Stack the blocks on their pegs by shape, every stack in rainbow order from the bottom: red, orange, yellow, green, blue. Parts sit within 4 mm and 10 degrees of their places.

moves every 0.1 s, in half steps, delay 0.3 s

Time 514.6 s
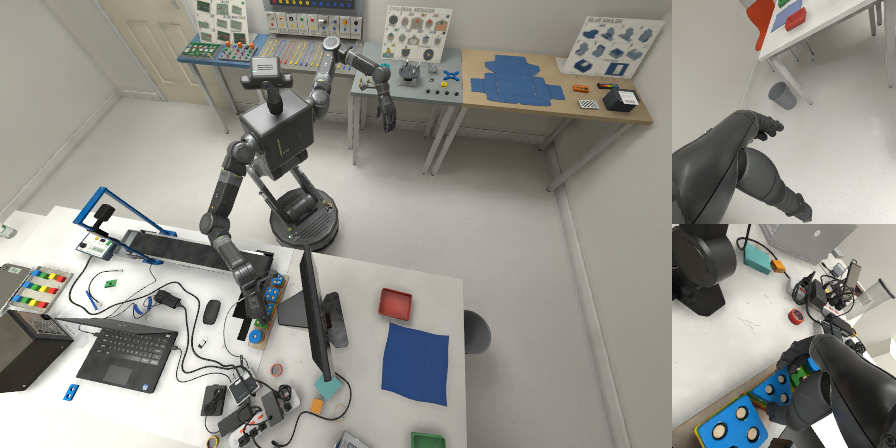C562 R416772295500600500525500403045t515516624i525576625m506577625r490543556l478542551e360736379 L552736526500600500470500595096t515512623i521394624m504394625r487393622l472396602e489683600

R500496500t500498500i499502500m501503500
R500486500t500497500i499503500m500503500
R503472503i500503500m500503500
R509456521502504501500t500499500i500502500
R516444542502510501500m500500499r500498504l500499503
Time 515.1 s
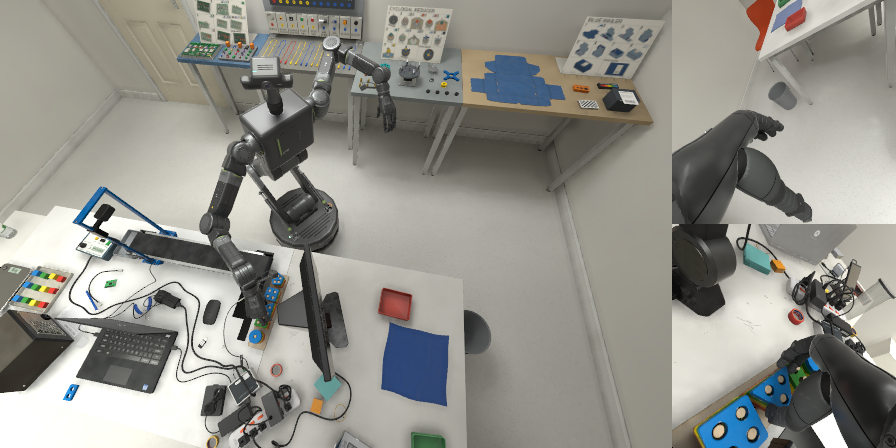C562 R416772295500600500525500403051t515514624i525579625m506580625r490543556l478542551e360736379 L552736526500600500470500595096t515512623i521394624m504394625r487393622l472396602e489683600

R518438558500516500500m500499500r500499503
R519438567500520500500r500498506l501498506
R522438571502524501500r500499505l500499504
R523440569502524501500r500500504l500500503
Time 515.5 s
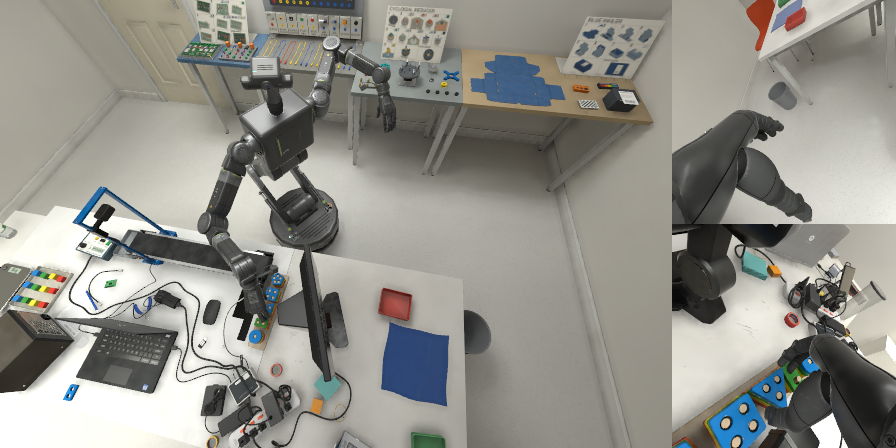C562 R419762302500600500520500402054t515512624i524581625m506581625r490542558l478541552e358734378 L552736526500600500470500595096t515512623i521394624m504394625r487393622l472396602e489683600

R523448564502520501500i499500500r500500502l500500502
R520452559502518501500r500500502
R516464547502512501500
R511474532502506501500r500500502l501500501
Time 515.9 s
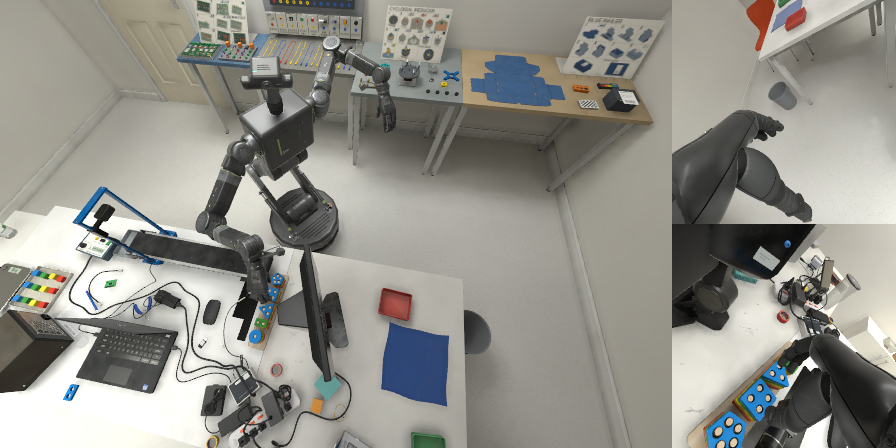C562 R423749317500600500503500400054t514512624i524581625m506581625r490541564l478540557e360733377 L552736526500600500470500595096t515512623i521394624m504394625r487393622l472396602e489683600

R506486517
hold
R501500498500500500500
R501500498
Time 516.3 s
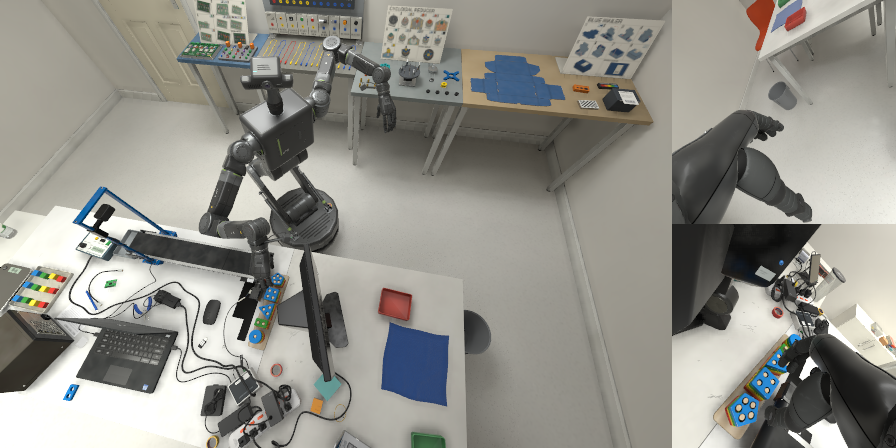C562 R426742326500600500496500400054t514512624i523581625m506581625r490541566l479539559e363732376 L553737526500600500470500595096t515512623i521394624m504394625r487393622l472396602e489683600

hold
R500488500e504492501 L500488500e499492502
R500472500e509484505 L500472500e500480506
R500454500e514476508 L500458500498500499500e503466508
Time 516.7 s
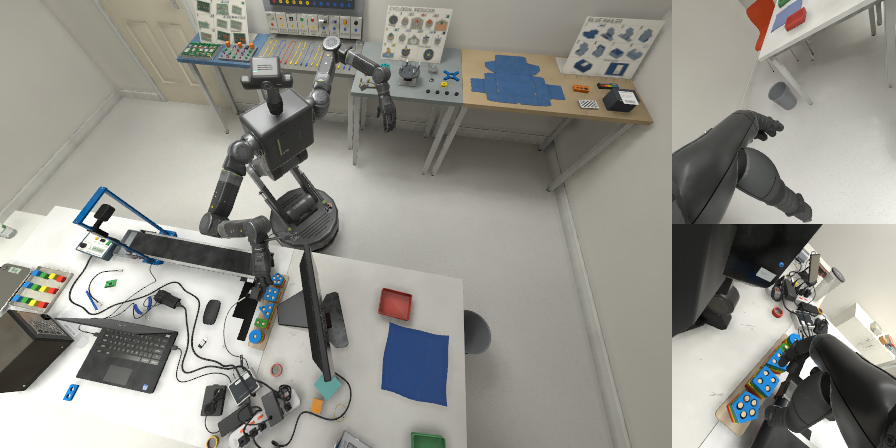C562 R426742326500600500496500400054t514512624i523581625m506581625r490541566l479539559e363732376 L552737526500600500470500595096t515512623i521394624m504394625r487393622l472396602e489683600

R500446500e518470509 L500448500e503458508
R501448498e516466508 L500448500e506456507
R501456498e512466509 L501452498e506456507
R501458498500500500500e512468509 L501456496e507456505
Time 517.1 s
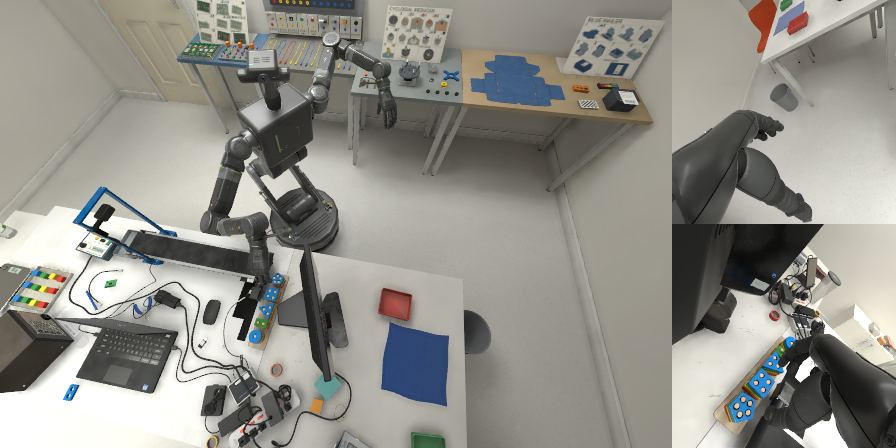C562 R426733326500600500496500400054t514512624i523581625m506581625r490541566l479539559e366727377 L552728527501600499470502595096t515512623i521394624m504394625r487393622l472396602e490677601

R501462498e512470509 L501460496e507456505
R503462499e514470509 L501460498502500501500e505456504
R501468496e513474511 L501464498e506456502
R501482496e512484513 L501478498e506462502
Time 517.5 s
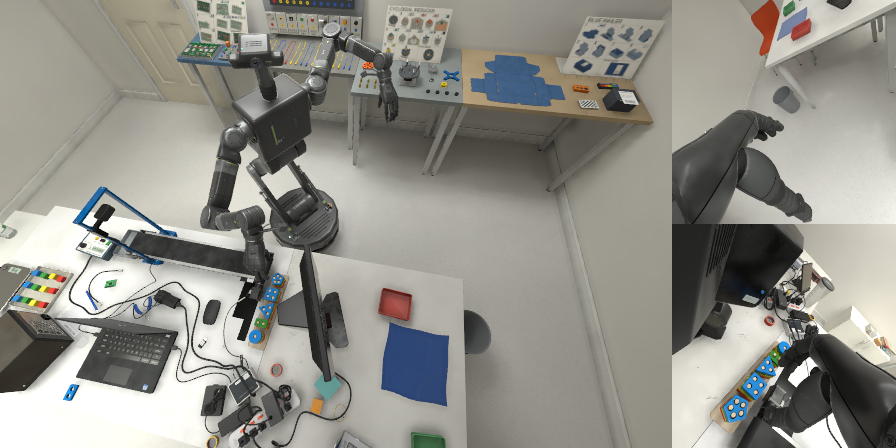C562 R426722326500600500496500400054t514512624i523581625m506581625r490541566l479539559e368720379 L552717527500600499470501595096t515512623i521394624m504394625r487393622l472396602e491667603

Re512498509 Le504480501
L501500498
hold
L501496498
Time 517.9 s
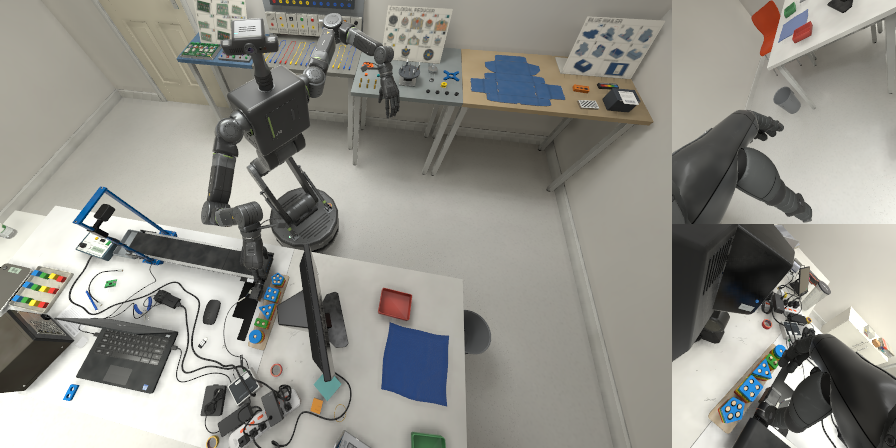C562 R426719326500600500496500400054t514512624i523581625m506581625r490541566l479539559e371717381 L552714527500600500470501595096t515512623i521394624m504394625r487393622l472396602e492660603

hold
B498500499
B493499495
B485499489
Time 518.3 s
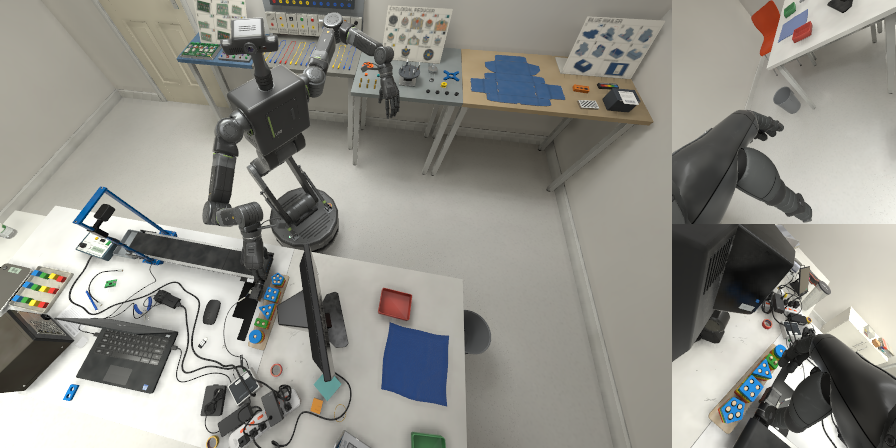C562 R426719326500600500496500400054t514512624i523581625m506581625r490541566l479539559e371717381 L553714527500600499470501595096t515512623i521394624m504394625r487393622l472396602e492660603

B477498482
B469497477
R494496504500500500500 B461497471
B455497466
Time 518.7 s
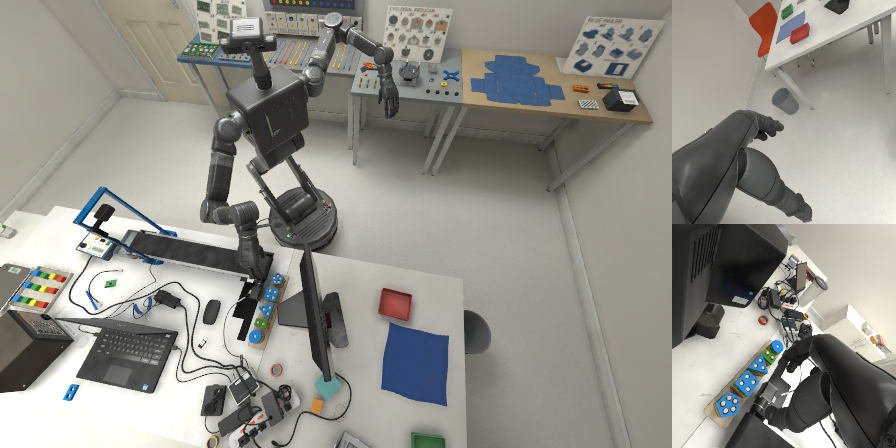C562 R417720329500600500493500400054t514512624i523581625m506581625r490541566l479539559e364717387 L550714526500600500473500596096t515512623i521394624m504394625r487393622l472396602e491660605

B449497462
B444496458
B441496456
B439497454
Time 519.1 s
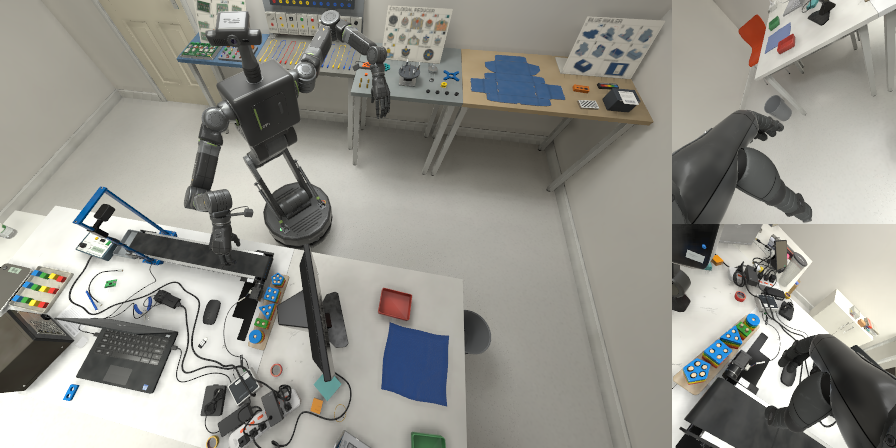C562 R387719344499600500483500402054t514512624i523581625m506581625r490541566l479539559e340717406 L539714527500600500482500598096t515512623i521394624m504394625r487393622l472396602e488660611

B436497452
B436496452
B436496453
B439497454
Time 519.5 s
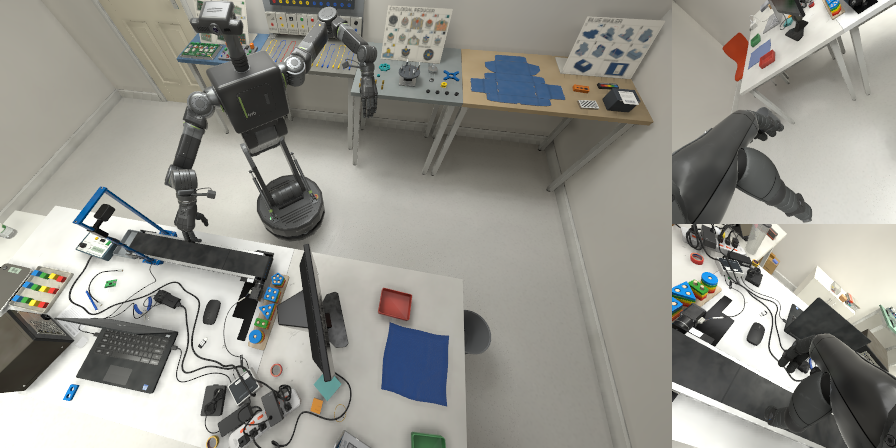C562 R349719370500600500470500405054t514512624i523581625m506581625r490541566l479539559e311717437 L524714530500600500496500600096t515512623i521394624m504394625r487393622l472396602e486660620

B443497457
B447496460
B452497465
B458497469
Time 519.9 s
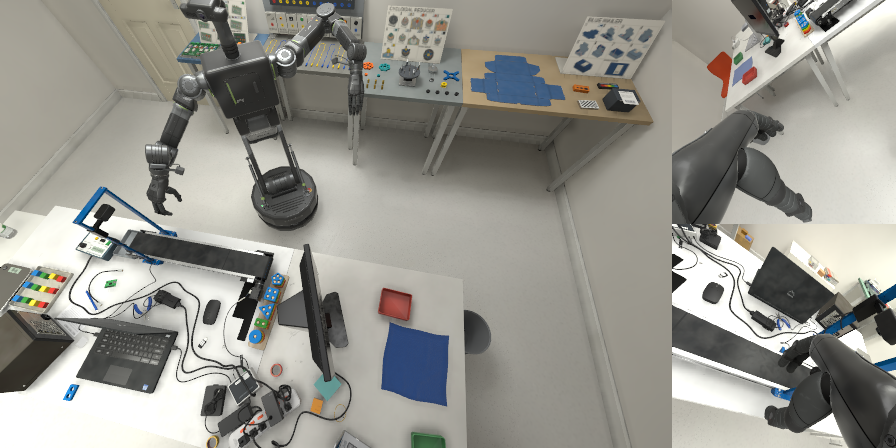C562 R314719401500600500457500410054t514512624i523581625m506581625r490541566l479539559e286717473 L509714535500600499510501600096t515512623i521394624m504394625r487393622l472396602e484660629

B464497473
B472498479
B481499486
B489499491
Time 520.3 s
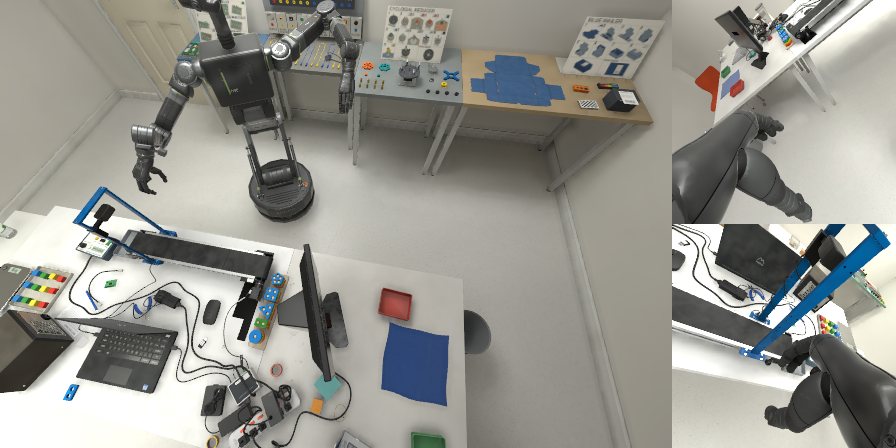C562 R292719425500600500448500414054t514512624i523581625m506581625r490541566l479539559e271717499 L500714540500600499519501598096t515512623i521394624m504394625r487393622l472396602e484660635

B497498496
B504492500
B509482501
B513471500
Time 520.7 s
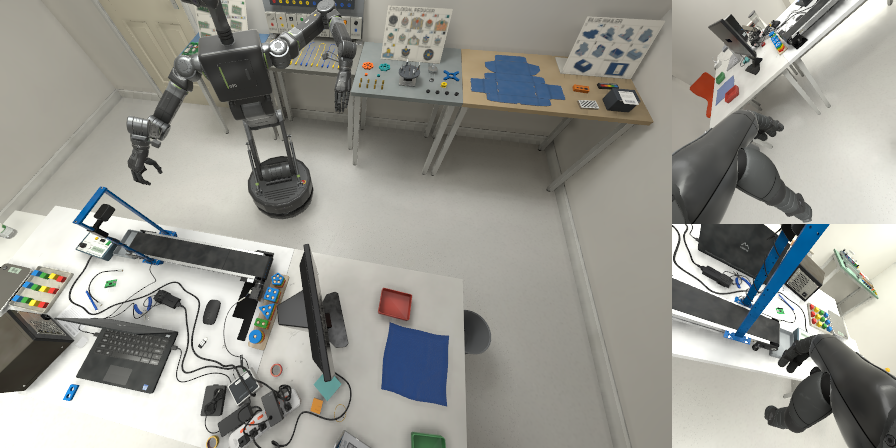C562 R286719433500600500446500416054t514512624i523581625m506581625r490541566l479539559e267717507 L497714541500600499522501597096t515512623i521394624m504394625r487393622l472396602e484660637

B517462499
B521453499
B523448499
B526442500
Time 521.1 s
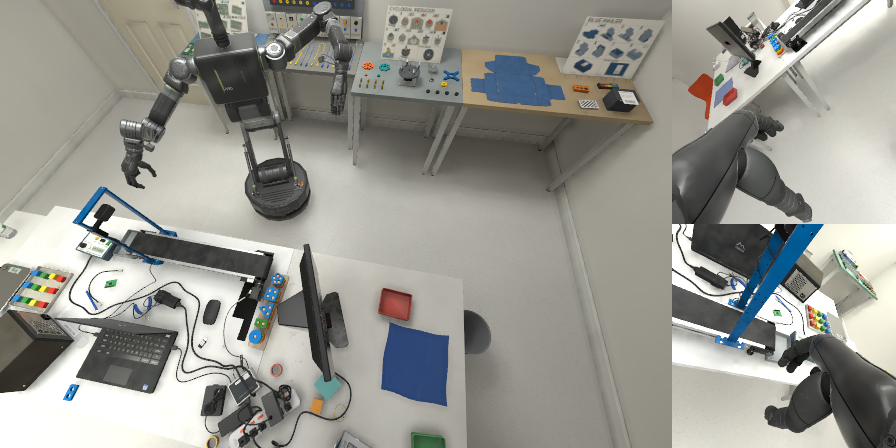C562 R277719425499600500446500416054t514512624i523581625m506581625r490541566l479539559e257717500 L488714534500600499522501597096t515512623i521394624m504394625r487393622l472396602e474660630

B527440500
B527440499
B526440499
B525444499
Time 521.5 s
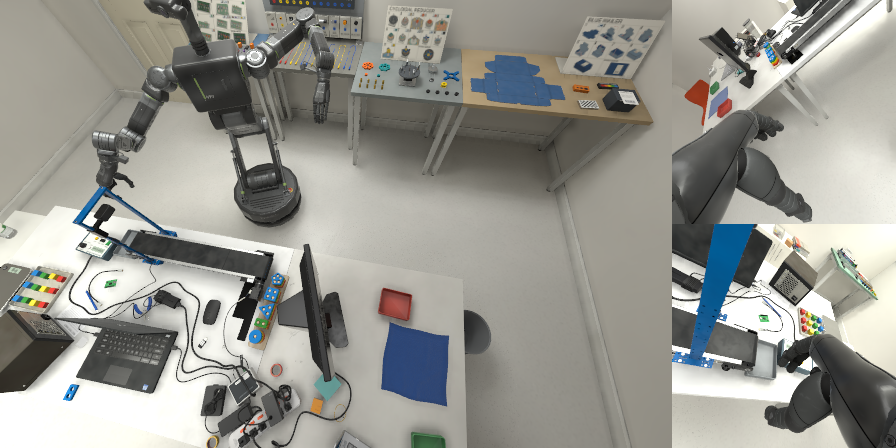C562 R255719409500600500445500416054t514512624i523581625m506581625r490541566l479539559e236717485 L466714518500600499522501597096t515512623i521394624m504394625r487393622l472396602e453660614

B523450499
B520456499
B516464500
B512474500
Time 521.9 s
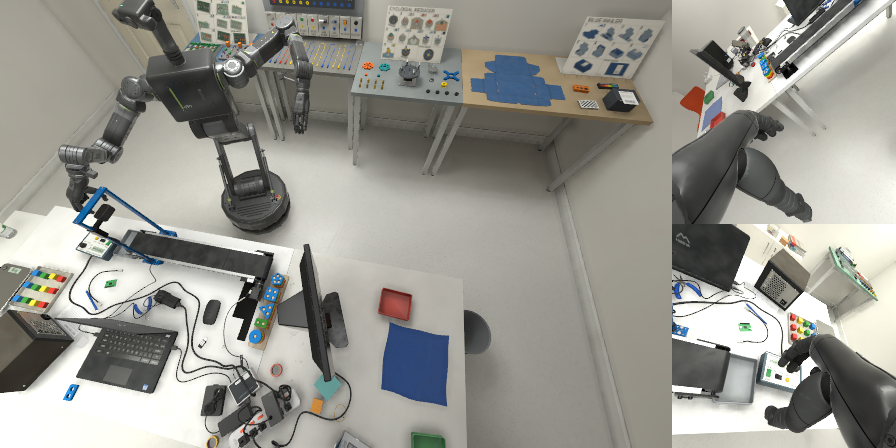C562 R233719394500600500445500416054t514512624i523581625m506581625r490541566l479539559e214717469 L444713501500600499523500597096t515512623i521394624m504394625r487393622l472396602e432660598

B507484500
B503494500
B504496503
B509491507
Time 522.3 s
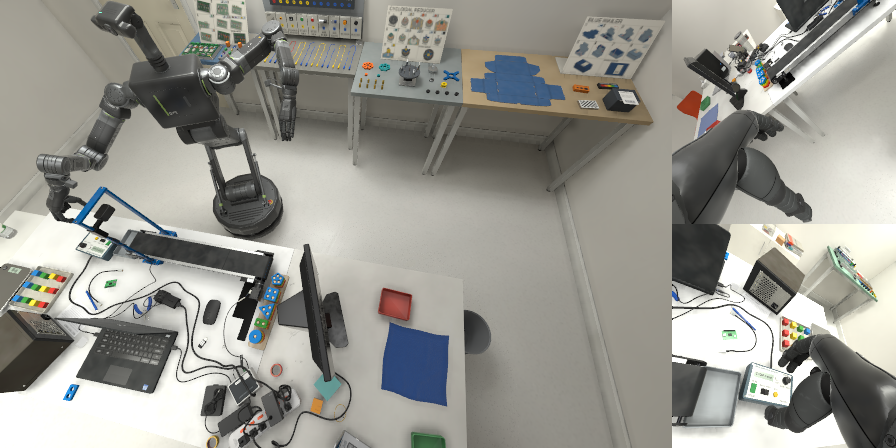C562 R222720386500600501445500416054t514512624i523581625m506581625r490541566l479539559e204717461 L433714493500600500523500597096t515512623i521394624m504394625r487393622l472396602e421660591

B516484512
B523477516
B530471520
B535466524
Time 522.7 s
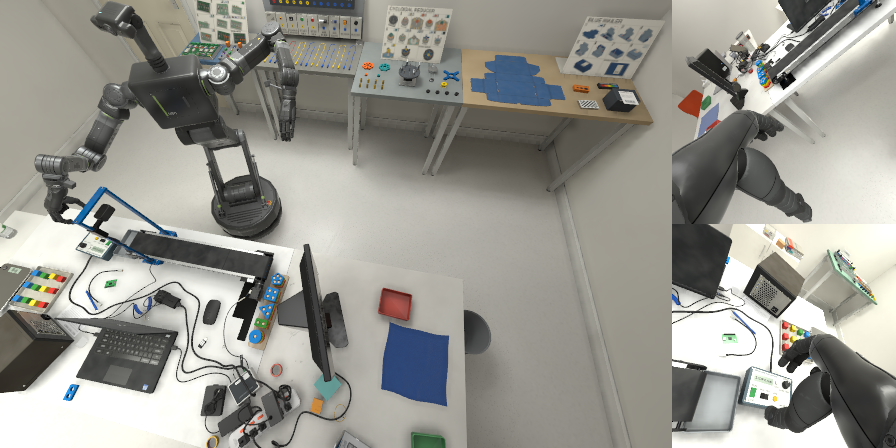C562 R224718382499600500447499415054t514512624i523581625m506581625r490541566l479539559e202717455 L433714493500600499521501598096t515512623i521394624m504394625r487393622l472396602e417660588

B539462527
B542459530
B546456532
B548454533
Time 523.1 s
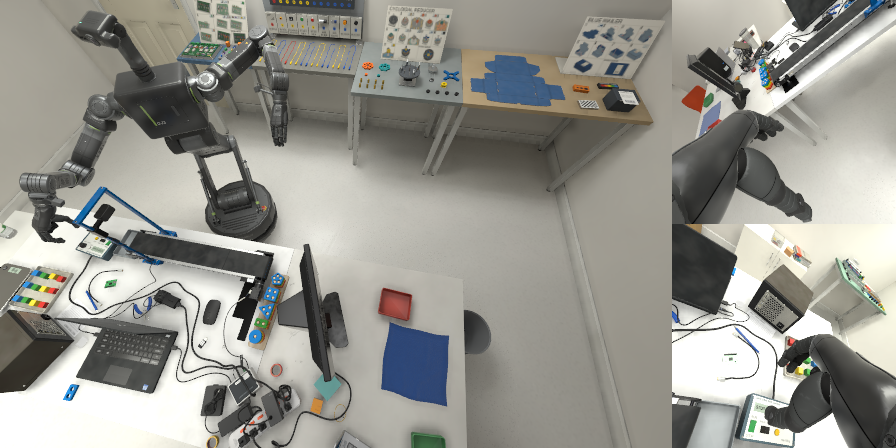C562 R222719358500600500453500412054t514512624i523581625m506581625r490541566l479539559e197717431 L423714483500600499514501599096t515512623i521394624m504394625r487393622l472396602e402660579

B550452535
B551452535
B551452535
B550452534
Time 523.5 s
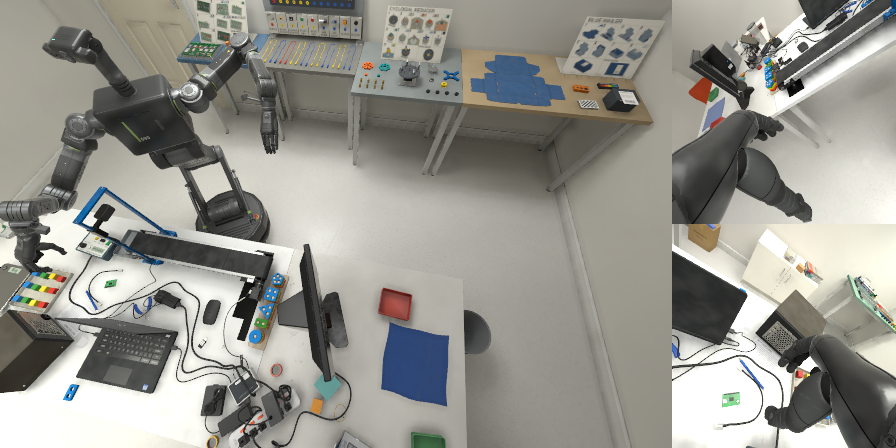C562 R225719326500600500462500408054t514512624i523581625m506581625r490541566l479539559e193717396 L413714471500600499504501600096t515512623i521394624m504394625r487393622l472396602e382660564

B548454534
B545457531
B542459530
B538463526
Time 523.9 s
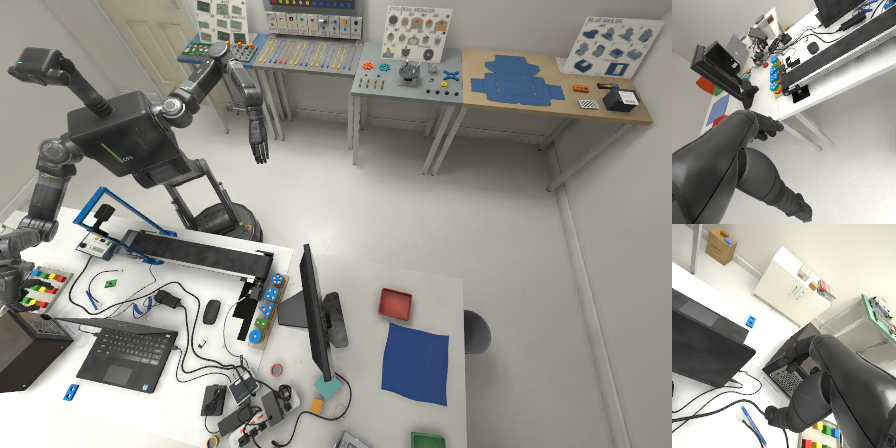C562 R232719289500600500473500404054t514512624i523581625m506581625r490541566l479539559e192717360 L402714455500600500493501600096t515512623i521394624m504394625r487393622l472396602e363660546

B532469522
B527474519
B521479515
B515485510
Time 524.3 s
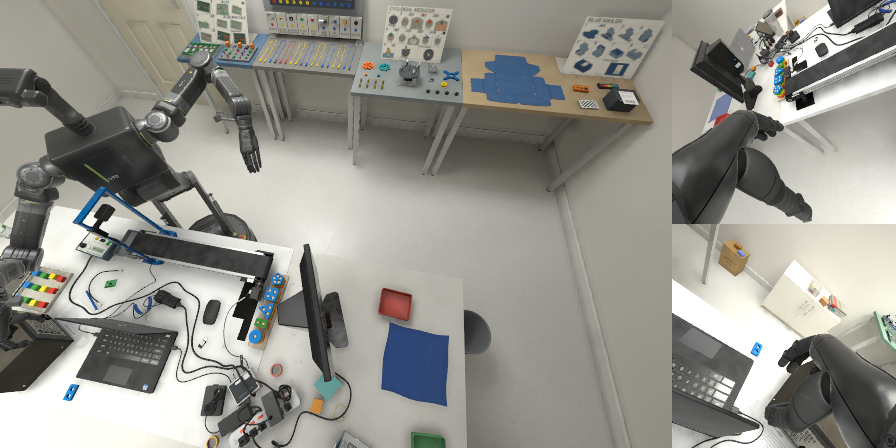C562 R238720268500600500479500402054t514512624i523581625m506581625r490541566l479539559e194717332 L396714444500600500486500599096t515512623i521394624m504394625r487393622l472396602e350660531

B508492506
hold
hold
hold
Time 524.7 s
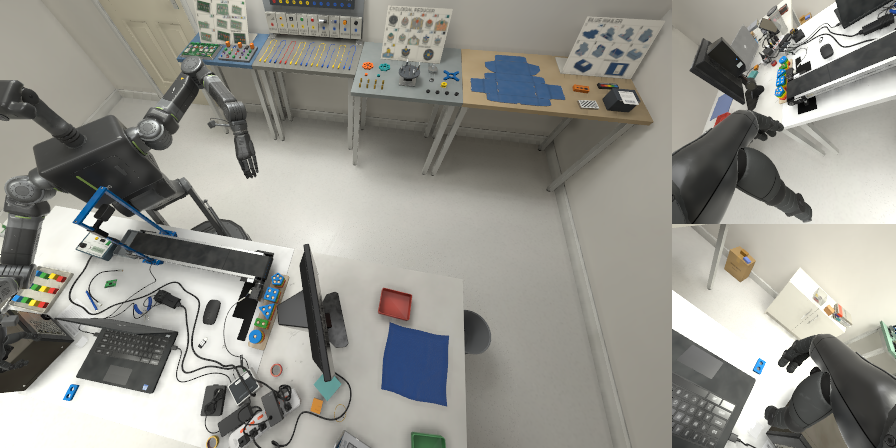C562 R242720257500600500483500402054t514512624i523581625m506581625r490541566l479539559e196717320 L394714440500600500482500598096t515512623i521394624m504394625r487393622l472396602e344660524

hold
hold
hold
hold
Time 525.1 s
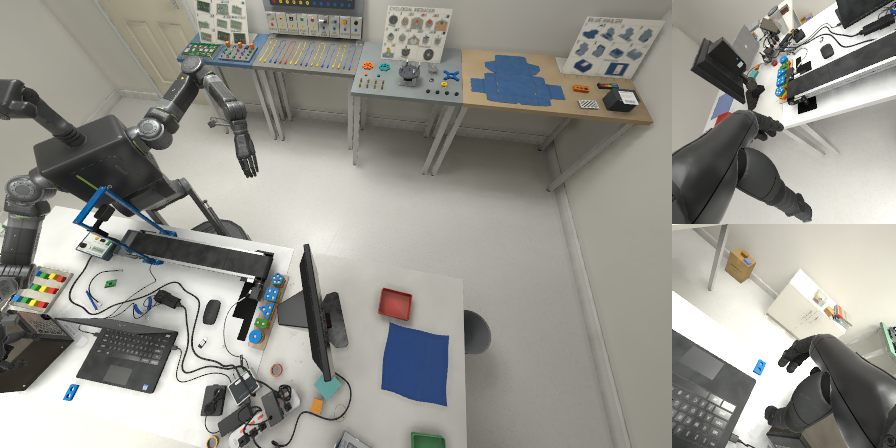C562 R243719259500600500483500402054t514512624i523581625m506581625r490541566l479539559e196717320 L394714441500600499482501598096t515512623i521394624m504394625r487393622l472396602e344660524

hold
R494518487t501499500i500502500m500502500
R488542470t501495500i500506500m500506500
R481566454t500495500
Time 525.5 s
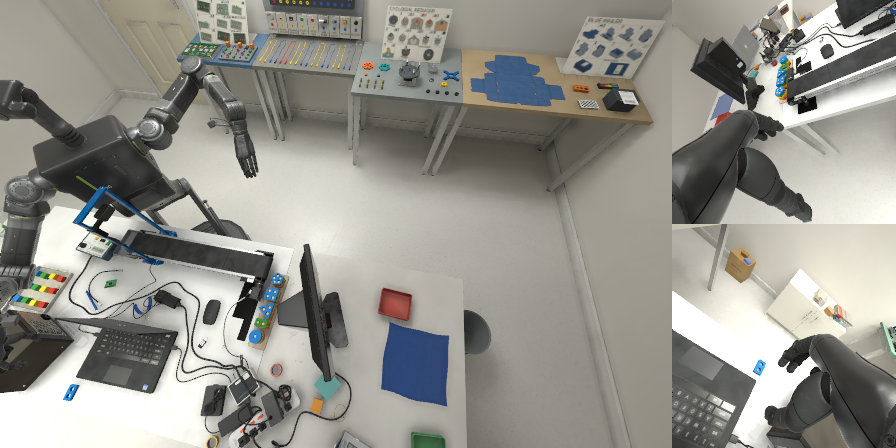C562 R243719258500600500483500402054t514512624i523581625m506581625r490541566l479539559e196717320 L394714440500600499482501598096t515512623i521394624m504394625r487393622l472396602e344660524

R478580447
R476588444
R476590444
R476588444498502499500
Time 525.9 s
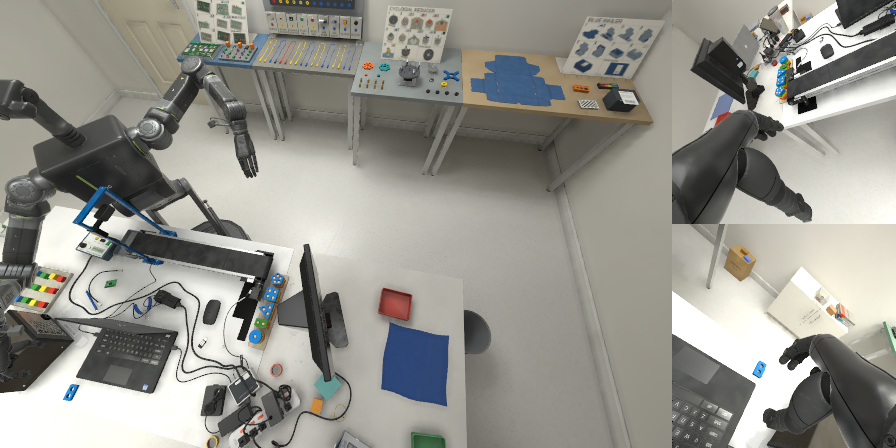C562 R239732250500600500483500402064t515508624i523587625m506586625r490541566l479539559e194720323 L394714441500600499482501598096t515512623i521394624m504394625r487393622l472396602e344660524

R476588444
R478590445
R478588445
R481584450
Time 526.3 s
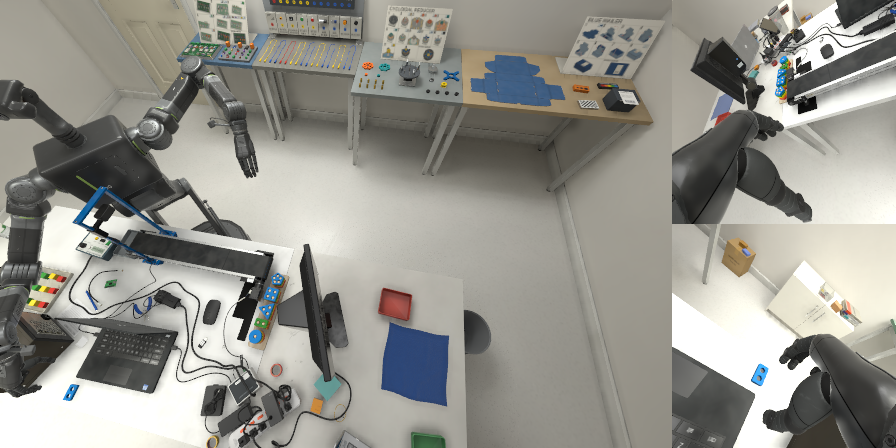C562 R234751238500600501482501402065t515507624i523587625m506587625r490541566l479539559e195723324 L394714441500600499482501598096t515512623i521394624m504394625r487393622l472396602e344660524

R483574455
R488558465
R490540475
R496522488
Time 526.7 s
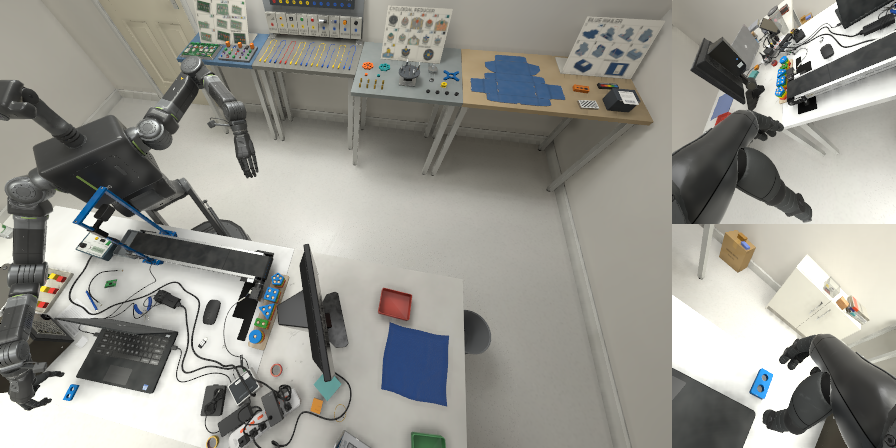C562 R229769227500600501482501402065t515507624i523587625m506587625r490541566l479539559e201724323 L394714440500600499482501598096t515512623i521394624m504394625r487393622l472396602e344660524

R500506496
hold
hold
R501514496500498500500t500503500i500497500m500497500
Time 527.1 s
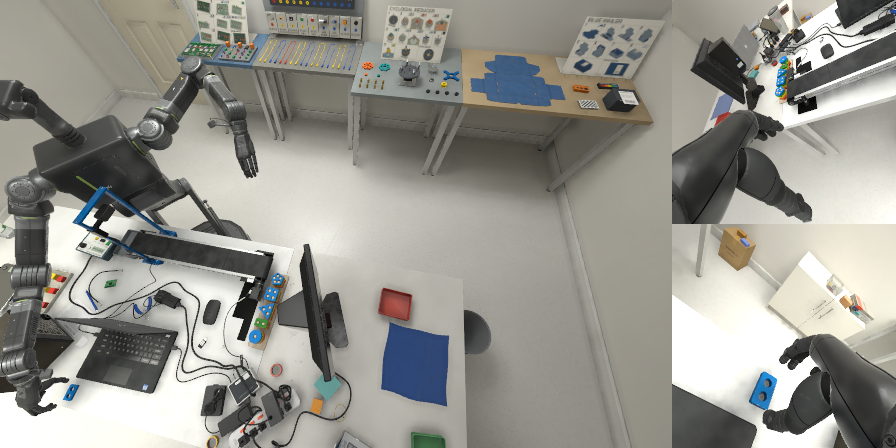C562 R228774224500600500482500402065t515507624i523587625m506587625r490541566l479539559e204724322 L394714440500600499482501598096t515512623i521394624m504394625r487393622l472396602e344660524

R500530494500496500500t500505500i500498500m500498500r500499499
R500540494t500510500i500496500m500496500r500500498l500500499
R501540496500498500500t500501500i500499500m500499500r500499500l500500501
R501532498t500497500r500500501
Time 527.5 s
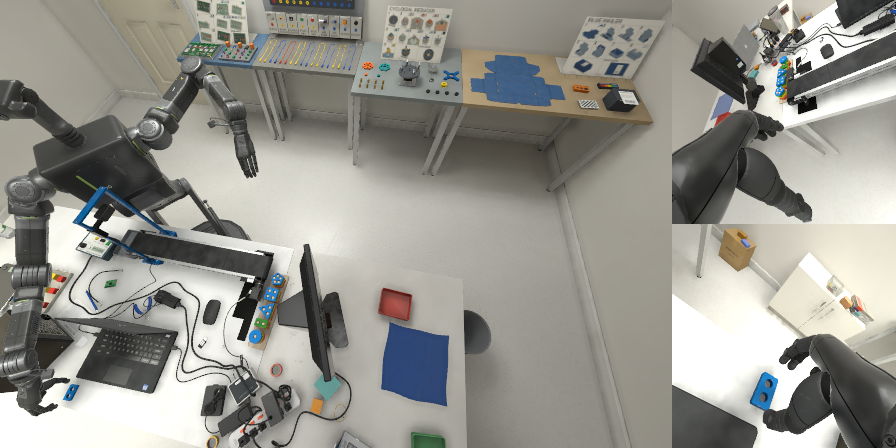C562 R228777224500600500483500401060t515510624i523585625m506585625r490541566l479539559e205724322 L394714441500600499482501598096t515512623i521394624m504394625r487393622l472396602e344660524

R500522500
R500514500t500498500
R501508498
R501504498
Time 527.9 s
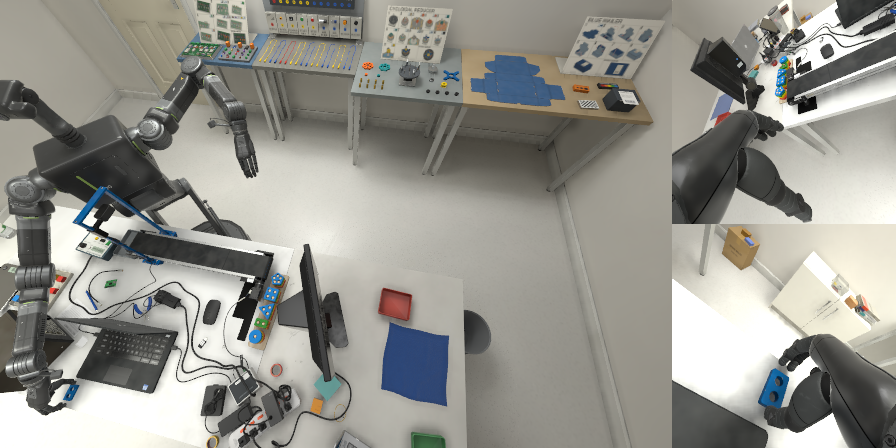C562 R228784223500600500484500401058t515510624i523584625m506584625r490540566l479539560e208724321 L394714440500600499482501598096t515512623i521394624m504394625r487393622l472396602e344660524

hold
hold
R500500500
Rt500503500i500497500m500497500
R500500500501500498500t500509500i500492500m500492500
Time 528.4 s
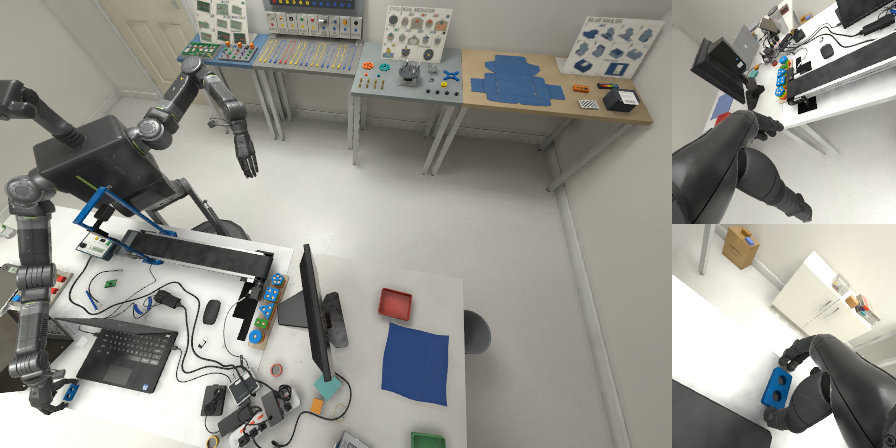C562 R228785223500600500484500401059t515510624i523584625m506584625r490540566l479539560e209724321 L394714441500600499482501598096t515512623i521394624m504394625r487393622l472396602e344660524

Rt500512500i500488500m500488500
Rt500504500i500498500m500498500r500500499l500500499
Rt501510499i500498500m500498499r500500497l500500497
Rt501517497i499496499m500496498
Ri499494499m500494498r500500497l501500497
